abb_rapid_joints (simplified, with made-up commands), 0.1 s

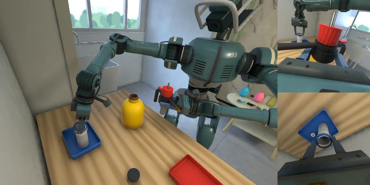R joints 107 59 -125 74 -89 69 -110, 534 -496 128, 13 -20 -97, 82 57 -1, 52. L joints 76 13 -114 115 -59 -29 -52, 290 -201 189, 9 -100 0, -100 -9 0, 66. Torso joints 433. Base. Camera 851 -161 534, -83 -25 -50, -33 94 7
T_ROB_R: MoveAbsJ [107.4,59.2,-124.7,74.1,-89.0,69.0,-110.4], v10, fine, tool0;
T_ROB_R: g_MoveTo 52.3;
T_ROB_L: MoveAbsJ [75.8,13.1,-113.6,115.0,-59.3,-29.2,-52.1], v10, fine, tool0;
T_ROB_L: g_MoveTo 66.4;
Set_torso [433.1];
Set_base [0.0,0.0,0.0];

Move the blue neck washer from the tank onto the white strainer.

T_ROB_R: MoveAbsJ [106.8,58.7,-124.4,72.2,-88.2,69.1,-111.8], v80, fine, tool0;
T_ROB_R: g_MoveTo 43.1;
T_ROB_L: g_MoveTo 56.8;
Set_base [-0.1,0.0,0.0];
